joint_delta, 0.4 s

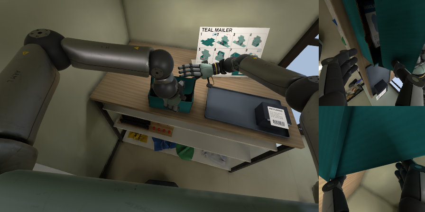R joints 79 27 -105 47 -21 66 29, 694 -73 977, -5 93 -37, -41 32 85, 116, tips 0 -67 145, 23 67 147, 0 66 147, -23 66 147. L joints 91 19 -95 114 -71 -33 -24, 534 -38 988, 50 -24 -83, 75 -35 56, 82, tips 0 57 144, 23 -43 147, 0 -43 147, -23 -43 147. Torso joints 768. Base. Head 6 54. Camera 128 7 1484, 57 6 -82, 10 -99 0

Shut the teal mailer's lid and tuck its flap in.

R502507497514507497485499t500500501i500498500m500500500r500500500 L556460468451485625540513t500509500i500496500m500496500r500496500 T498 B500500500 E499500
